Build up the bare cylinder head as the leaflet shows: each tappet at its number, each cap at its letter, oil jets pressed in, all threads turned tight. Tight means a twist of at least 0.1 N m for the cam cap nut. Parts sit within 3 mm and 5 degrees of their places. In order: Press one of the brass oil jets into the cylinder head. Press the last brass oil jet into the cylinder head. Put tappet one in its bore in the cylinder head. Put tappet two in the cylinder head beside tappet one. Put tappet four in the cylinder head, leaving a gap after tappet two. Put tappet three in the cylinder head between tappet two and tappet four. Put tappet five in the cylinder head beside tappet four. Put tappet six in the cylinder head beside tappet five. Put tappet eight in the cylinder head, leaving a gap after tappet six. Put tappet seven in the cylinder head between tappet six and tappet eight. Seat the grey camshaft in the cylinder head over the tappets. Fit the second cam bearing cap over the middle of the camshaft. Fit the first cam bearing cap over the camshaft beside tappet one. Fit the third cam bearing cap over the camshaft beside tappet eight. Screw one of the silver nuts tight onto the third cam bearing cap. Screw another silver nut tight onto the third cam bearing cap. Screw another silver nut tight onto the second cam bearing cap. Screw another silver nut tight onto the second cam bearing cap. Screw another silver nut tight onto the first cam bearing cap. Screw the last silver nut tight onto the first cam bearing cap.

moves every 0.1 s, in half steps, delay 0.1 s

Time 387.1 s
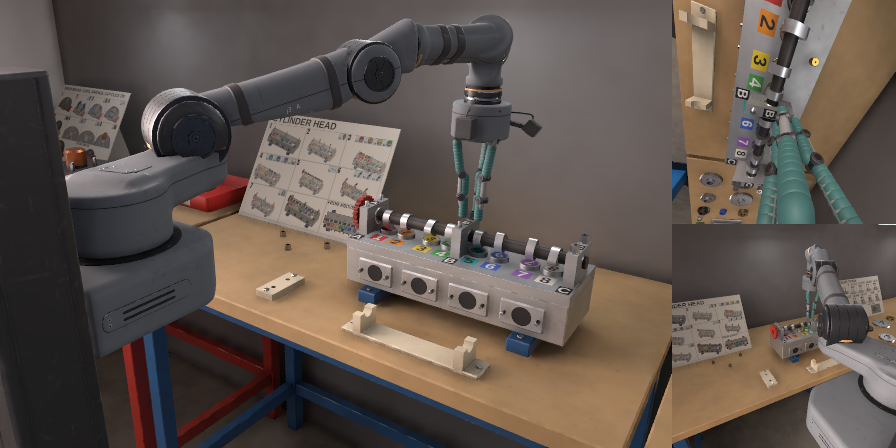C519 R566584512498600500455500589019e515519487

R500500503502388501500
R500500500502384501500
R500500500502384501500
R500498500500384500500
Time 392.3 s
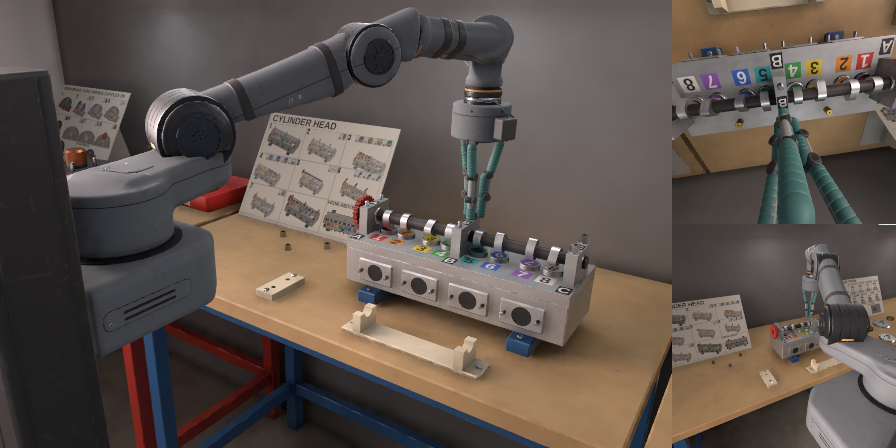C519 R566584513499600500400499505012e514512486

hold
hold
R500500500500498500500
hold
R500498500500498500510
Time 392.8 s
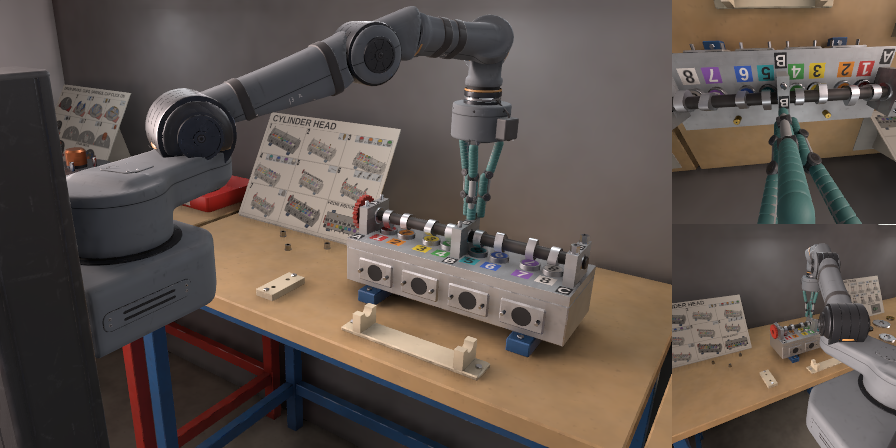C519 R566584513499600500400499492012e514512486

R500498500500498500506
hold
hold
hold
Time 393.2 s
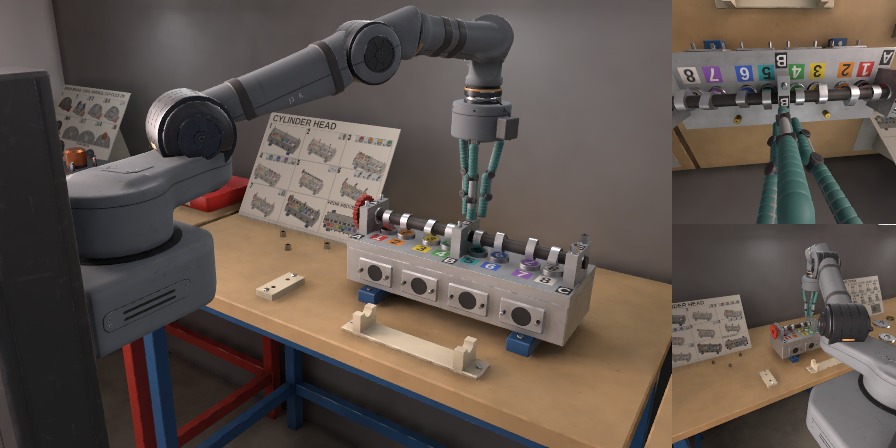C519 R566584513499600500400499491018e514512486

R500500500
R500494500
R498484499
R481478513500488500506
R446478538500468500500
R416482562500450500500
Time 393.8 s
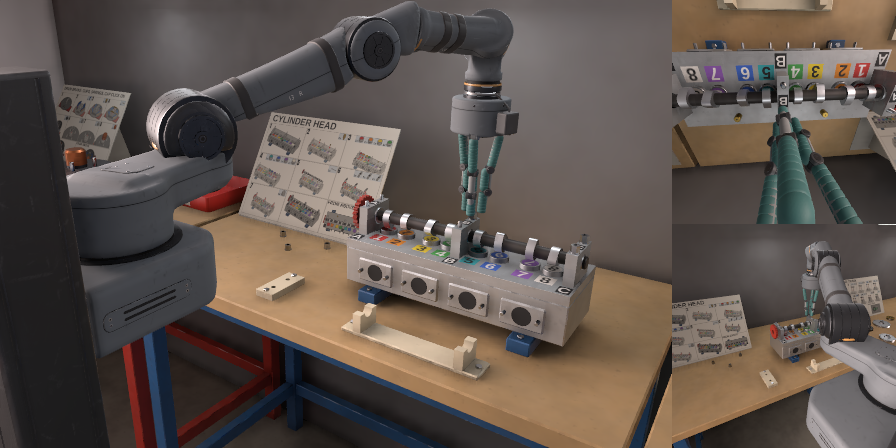C519 R565581513499600500401499488018e513509486

R397488575500440500500
R394492575500436500500
R395492574500436500500
R395492576500434500500
